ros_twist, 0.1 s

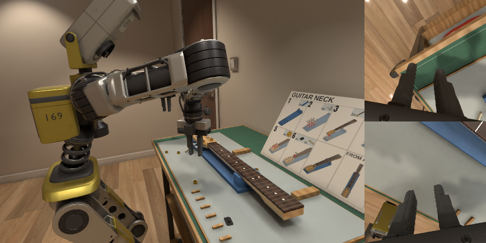R 353 -169 99, 0 0 -100, 60 -80 0, 25. L 438 346 164, 0 0 -100, 60 -80 0, 25. Base. Camera 39 -797 402, 38 89 -26, 91 -41 -8

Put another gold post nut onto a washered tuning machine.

right_twist: {linear: {x: -0.087, y: -0.114, z: -0.066}, angular: {x: -0.01, y: 0.03, z: 1.39}}
right_gripper: {position: 0.025}
left_twist: {linear: {x: 0.000, y: 0.000, z: 0.000}, angular: {x: 0.00, y: 0.00, z: 0.00}}
left_gripper: {position: 0.025}
cmd_vel: {linear: {x: 0.000, y: 0.000}, angular: {z: 0.00}}
